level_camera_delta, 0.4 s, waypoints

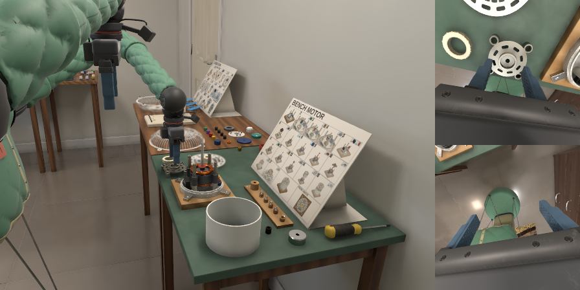R -224 171 733, 0 100 0, 22 0 -98, 110. L -141 479 1141, 0 100 0, 34 0 -94, 54. Camera 540, 1 35 94, 100 -3 0

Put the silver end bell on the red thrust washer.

R500500500500500500500 L500528500500500500500
